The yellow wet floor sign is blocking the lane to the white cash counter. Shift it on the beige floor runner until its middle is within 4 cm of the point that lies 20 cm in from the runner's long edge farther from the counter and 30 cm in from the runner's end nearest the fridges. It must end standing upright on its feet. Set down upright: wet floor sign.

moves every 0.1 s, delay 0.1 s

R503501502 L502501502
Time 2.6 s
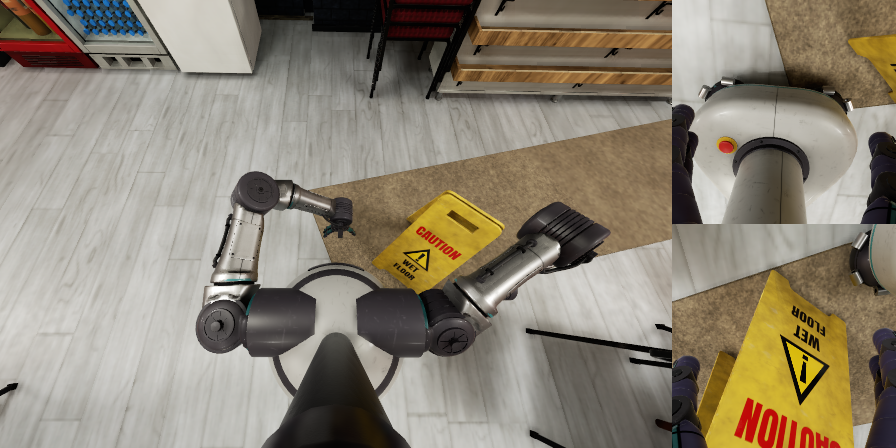C568 R600681266502600500400502500083t500450596i508549597m492549597e597588283 L506677313501600499600499500083t500550596i508451597m492451597e462604310

R502496505500499501500t500504500i500496500m500496500
R503485509500497501500t500505500i500495500m500495500 L501502502
R505478513500495501500
R506476515500495501500t500505501i500497501m500497501
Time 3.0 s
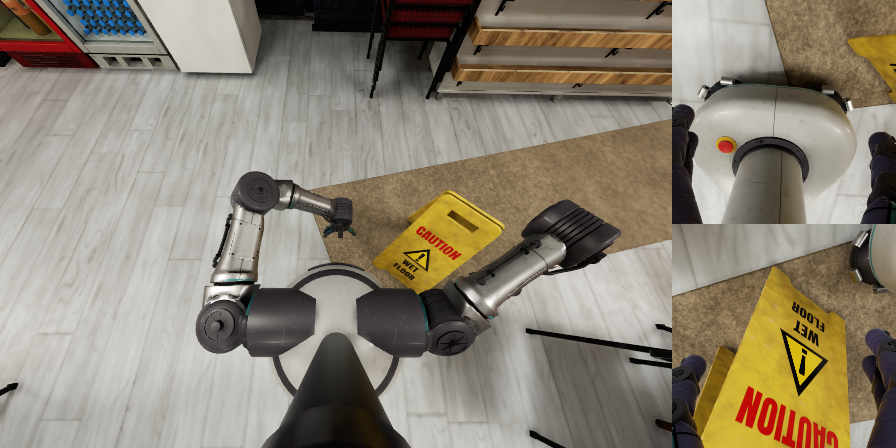C568 R600677268502600500400502497079t500454596i508545597m492545597e596584282 L506677313501600500600499500083t500550596i508451597m492451597e462604310

R506475516500495500500t500518502i500486502m500486502e480466491
R508475516500494500500t500501500i500499500m500499500e467472514
R508470519499492501500t500509501i500492501m500492501e450477533
R508462526499490501500t500492498i500506498m500506498
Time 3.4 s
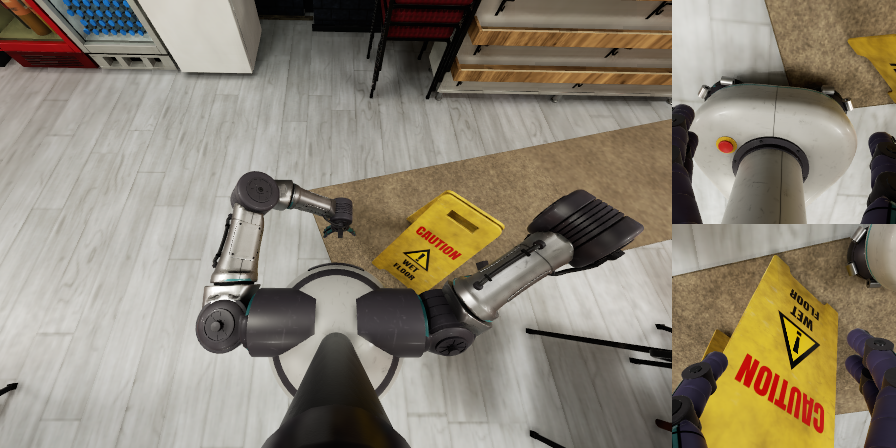C568 R601666274501600501401502488064t500463598i508538598m492538598e590574281 L506677313501600500600499500083t500550596i508451597m492451597e462604310

R507459532500488501500
R507460535500486501500
R507464538500484501500
R508469541500483501500
